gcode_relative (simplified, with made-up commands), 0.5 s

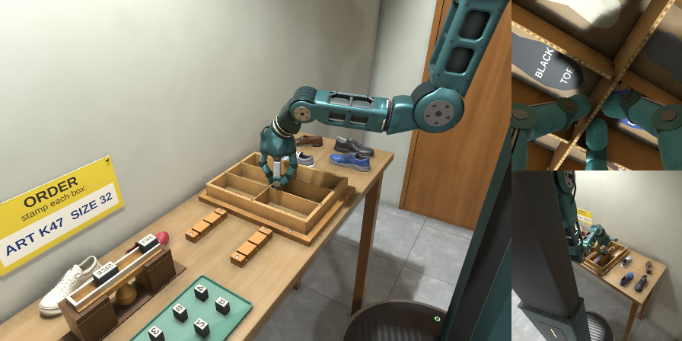R 462 -46 870, 4 -1 -100, -92 39 -4, 12, tips 0 -15 152, 12 7 152, -13 7 152. Base. Camera 312 728 1356, 23 -84 -49, -97 -23 -6

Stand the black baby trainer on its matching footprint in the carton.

G91 G1 X-35.9 Y-38.8 Z52.9 A1.2 B-5.4 C-28.3 S14.2
M100 (thumb) 0.0 -1.1 0.0
M100 (index) 1.2 1.3 -0.1
